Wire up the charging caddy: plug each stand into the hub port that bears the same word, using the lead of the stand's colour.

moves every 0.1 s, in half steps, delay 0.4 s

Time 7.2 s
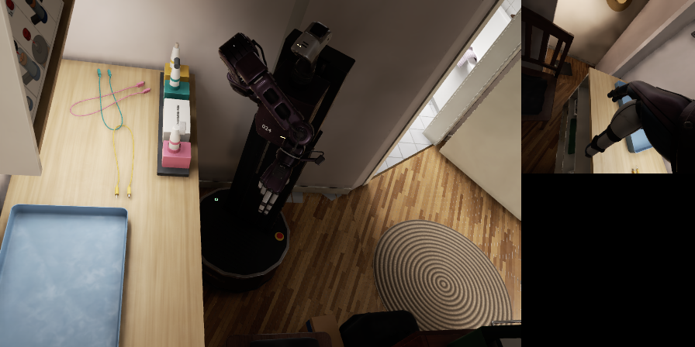C550 R574742421500600500458500409081t513489603i520589604m505590605r491533556l482533550e534681486

hold
hold
hold
hold
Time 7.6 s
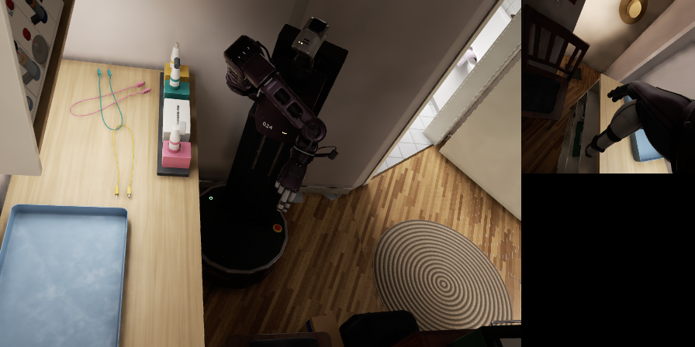C550 R581742424500600500466500406081t513489603i520589604m505590605r491533556l482533550e536681485

R462516500498498495500t500508501i500490501m500492500
R423536497493494489500t500512501i500485501m500488500
R395546498489490482500t500513501i500487500m500488500
R382552498486488478500t500512500i500489500m500488500e372540534
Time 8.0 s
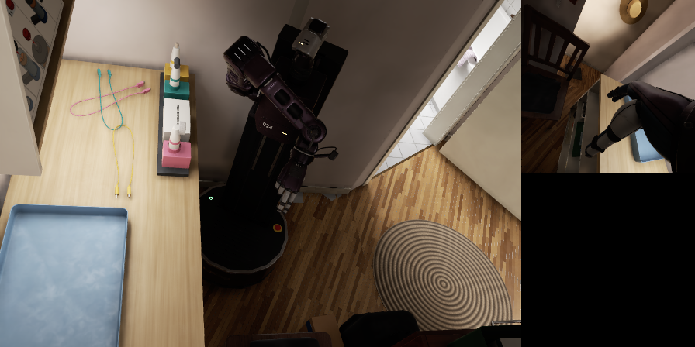C550 R581743423501600500466500406081t513490603i520588604m505589605r491533556l482533550e536681485

R381556501484488478500t500512500i500490500m500488500e371552544
R386558505484490480500t500506500i500495500m500489500
R387560508481490481500t500505500i500496500m500495500e368598558
R387562510481492483500t500499500i500499500m500499500e379614568
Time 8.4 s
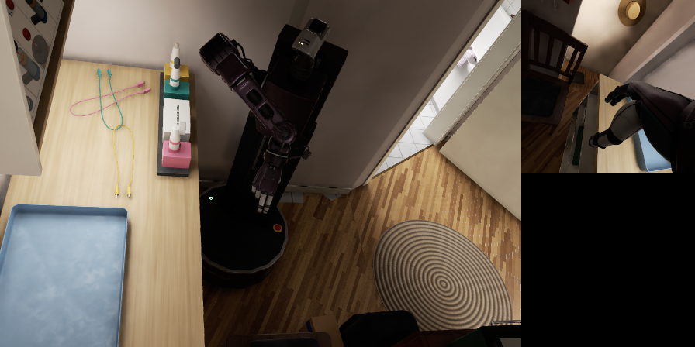C550 R561752422513599493472497404057t513504605i520572605m505575605r491533556l482533550e513686489

R387564516480494485500t500505500i500496500m500498500r500501499e395622582
R390566524479494487500t500503500i500499500m500499500e417618594
R398568533477496488500t500507499i500496499m500496499e440604600
R401572542476496490500t500501500i500501500m500499500
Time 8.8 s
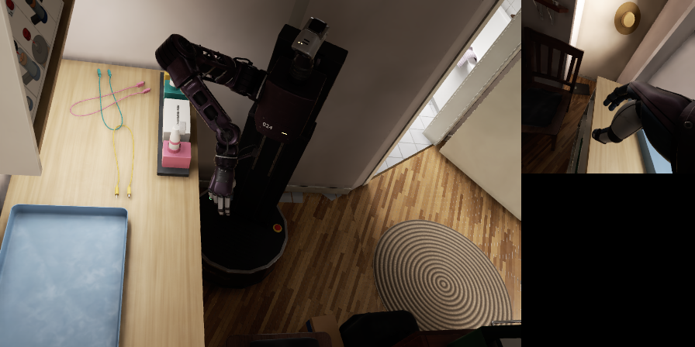C550 R536764423528594482478488403042t513511605i520566605m505566605r491533556l482533550e486706501

R412576554475496493500i500501500m500501500
R424574561478498497500
R445556549483500500500t500499500m500501500
R466532531
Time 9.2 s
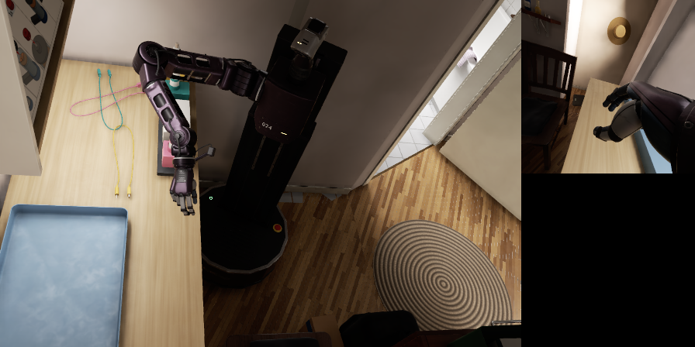C550 R513779429538587468480474405034t513516604i520563605m505563605r491534555l482533550e471729522

R476522521493500502500
R479522518493500502500
R476524521493500502500
R474520521493500502500
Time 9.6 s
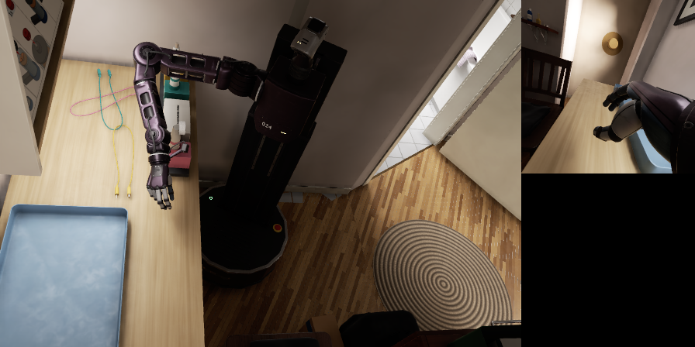C550 R501791439539582458481463409038t513514605i520564605m505565605r491534555l482533550e470741538

R463518517492500504500
R444514510492500506500
R432510508491500508500
R420506504490500509500
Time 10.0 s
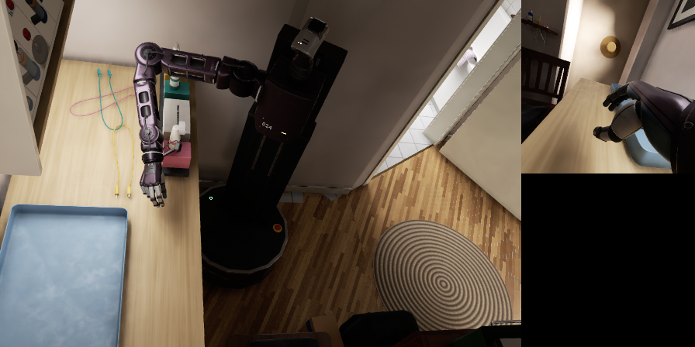C550 R495796443538580454482457411038t513514604i520564605m505565605r491534555l482533550e471747544

R398504501488498515500
R380500499489496519500
R375498501492496523500
R389500521497494527500
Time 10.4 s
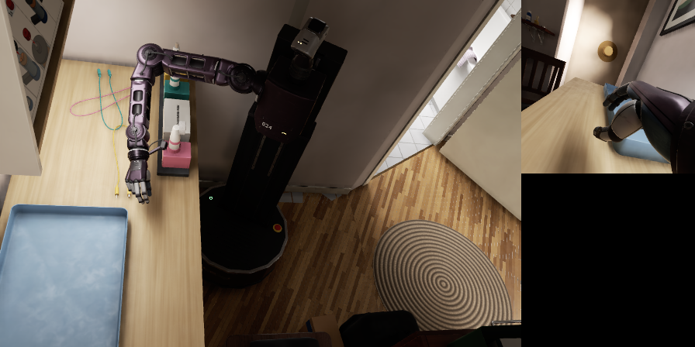C550 R480798445534579449485451414038t513514604i520564605m505565605r491534555l482533550e472751548

R422500562502492526500
R455498599504492525500
R488498621505490523500
R507498627507488522500
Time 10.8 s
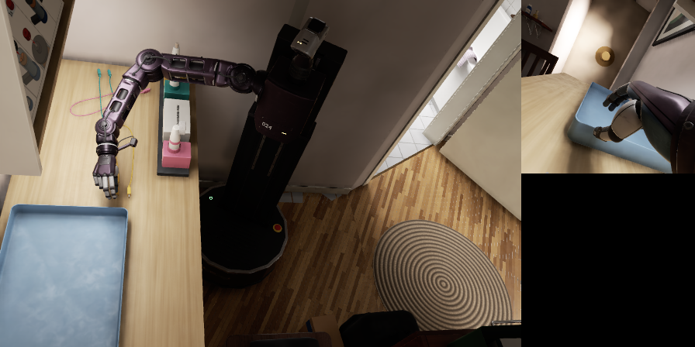C550 R454799446524580445497444417038t513514604i520564605m505565605r491534555l482533550e472753543

R516498626512486519500
R518500625515486518500
R520500627516484516500
R520500627518482515500
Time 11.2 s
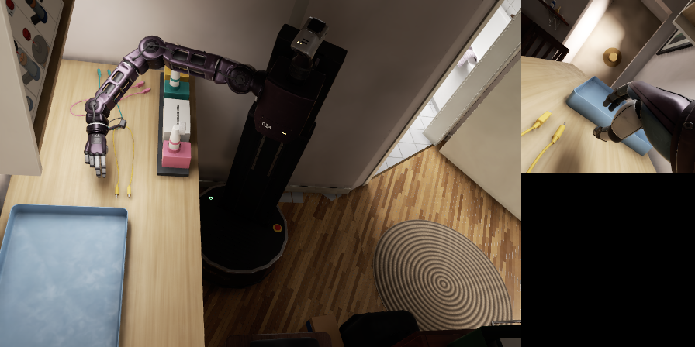C550 R448799470513585449513448416038t513514604i520564605m505565605r491534555l482533550e473741556

R522500628521480513500
R522502626523480512500
R520502625525480508500
R521502624526480505500
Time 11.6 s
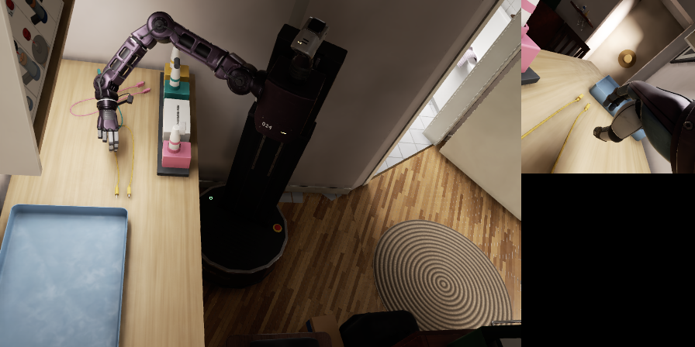C550 R451799498506591460529460413038t513514604i520564605m505565605r491534555l482533550e478724565

R521502624528480505500
R523502624528480503500
R523500624530480500500
R523502622533480497500
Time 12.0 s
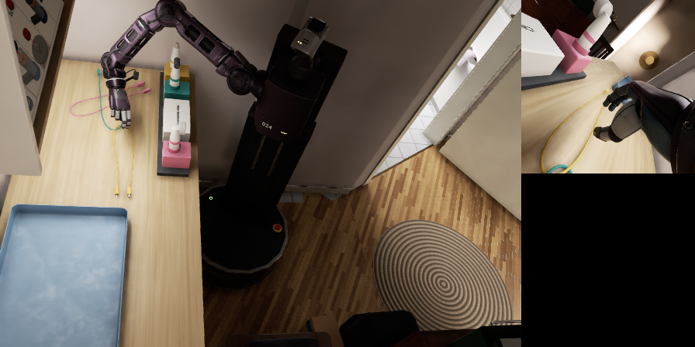C550 R454799525504597476544477413038t513514604i520564605m505565605r491534555l482533550e483714569

R523502624534482495500
R522504622532484492500
R523508618533484490500
R522516603530486491500
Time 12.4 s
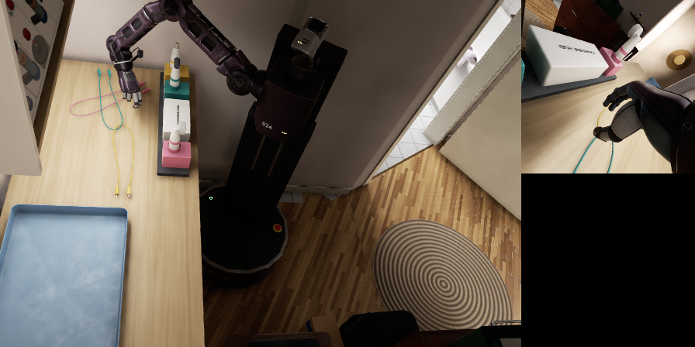C550 R458799553504600497557495418038t513514604i520564605m505565605r491534555l482533550e486708569

R519528568521492495500
R515534537512496496500
R509526516
R507512504
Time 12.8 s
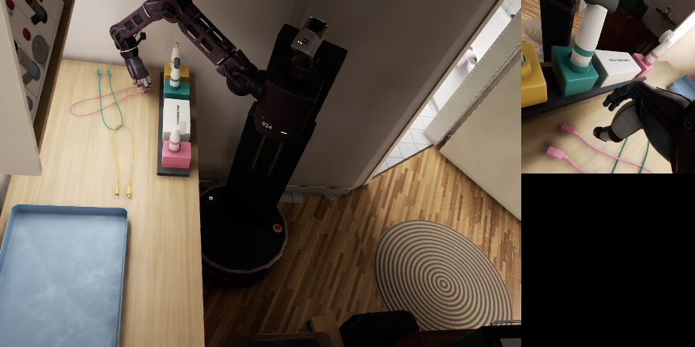C550 R462801578509598519566509425038t513514604i520564605m505565605r491534555l482533550e484710568

hold
R503500499502500501500
hold
hold
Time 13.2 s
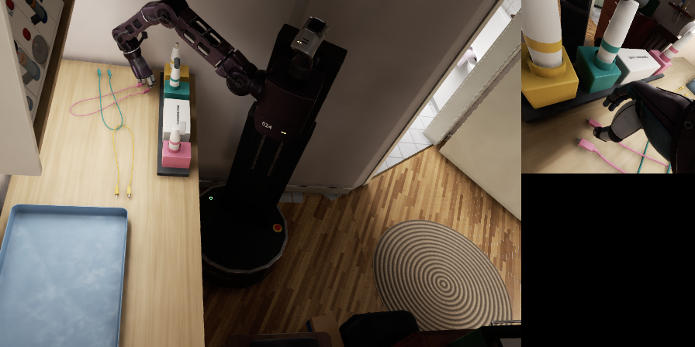C550 R464806584510596524567511427038t513514604i520564605m505565605r491534555l482533550e483714568

hold
hold
hold
R504498495
hold
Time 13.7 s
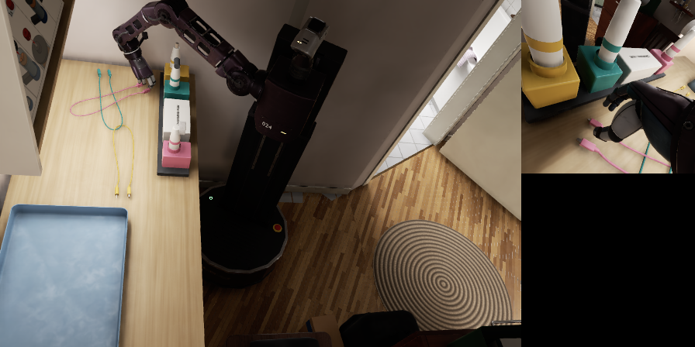C550 R464806584510596525567512427038t513514604i520564605m505565605r491534555l482533550e483714568

hold
R501498496
hold
Rt500504500i500497500m500497500
R501502498t500505500i500495500m500495500
R499506497t500505500m500495500
R499510497t500502500i500498500m500498500
R497510497t500506499i500498500m500497499
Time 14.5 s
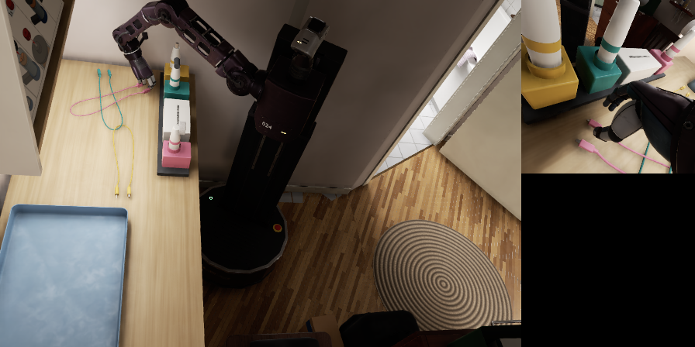C550 R464806583510596525567512427038t513514604i520564605m505565605r491534555l482533550e483713567

R498510495t500504499
R498510495t501511498i499494499m500494499r500500498l500500498
R499510496t500503500i500498500m500499500r500499500l500500499
R501510498t501509498i500495499m500496499r500500498l500501498
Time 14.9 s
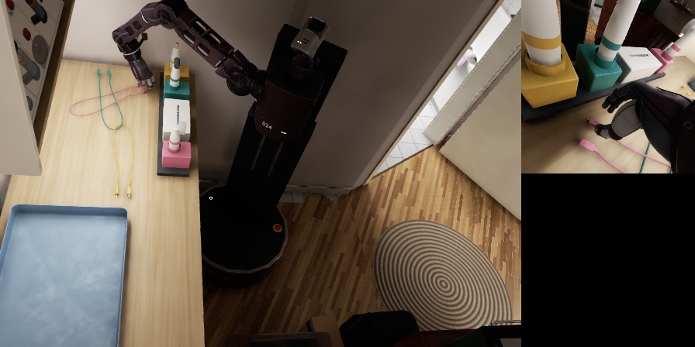C550 R464808583510596525567512427027t513520604i520559605m505560605r491534555l482533550e482715567

R501510498t499494501i501502500m500502501r500500501l500500501
R501510498
R503510499i500503501
R503510499
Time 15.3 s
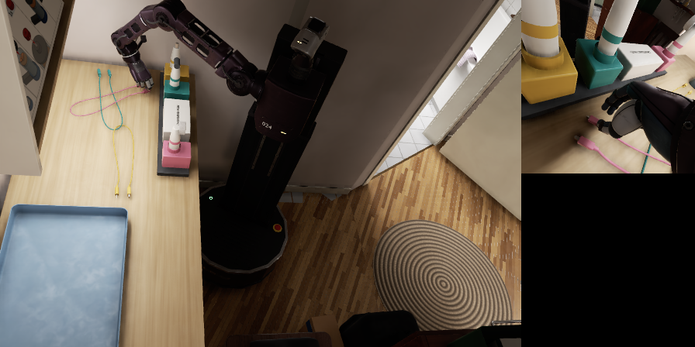C550 R463810583510596525567512427016t513527603i519556605m505556604r492534555l482533549e481717567

R501512496
R501512496
R501510498
R501508498
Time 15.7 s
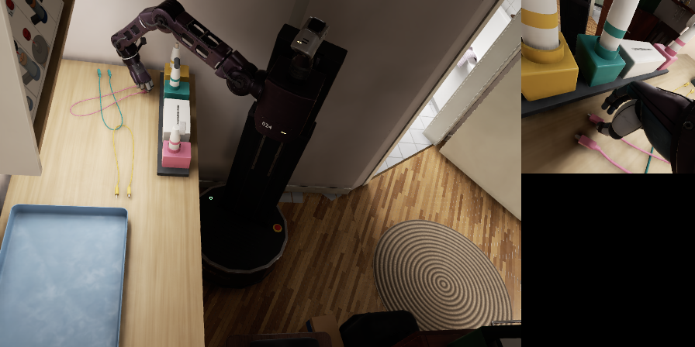C550 R463812583510596525567512427023t512522604i520557605m505557605r492534555l482533550e480719567

R503510497
R503510497
R503510499
R501506498
